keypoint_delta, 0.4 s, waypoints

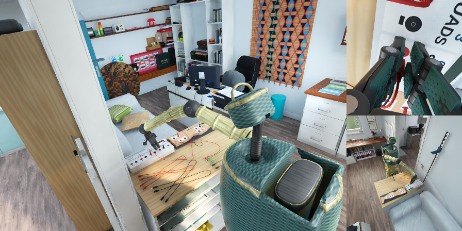R -284 1026 1352, 26 95 17, -56 0 83, 11. Base. Camera 1954, -6 48 88, 99 13 0

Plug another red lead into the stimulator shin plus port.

R500503500494500508506500491 B500500500
